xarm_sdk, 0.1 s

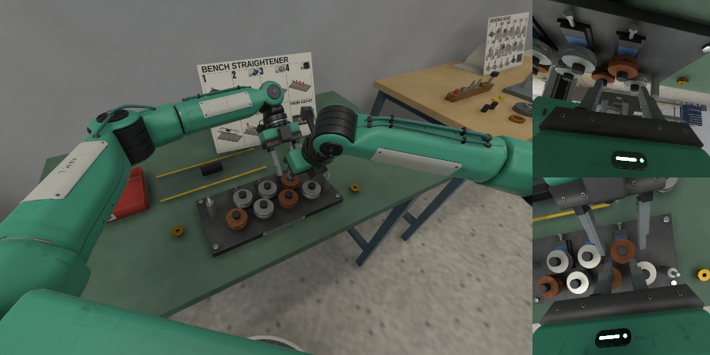R 555 13 112, 34 26 -90, 60 -80 -1, 28. L 591 34 93, -57 -42 -70, 60 -80 0, 62. Camera 135 15 525, 68 13 -72, 19 -98 0
right.set_servo_cartesian([555.0, 12.8, 112.0, -179.7, -25.3, 36.9])
right.set_gripper_position(220)
left.set_servo_cartesian([591.4, 34.1, 93.1, -179.6, 45.3, 37.0])
left.set_gripper_position(476)

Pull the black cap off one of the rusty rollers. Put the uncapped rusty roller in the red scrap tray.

right.set_servo_cartesian([571.1, 19.9, 96.0, -179.6, -25.3, 36.4])
left.set_servo_cartesian([589.5, 34.6, 74.0, -180.2, 45.6, 36.6])
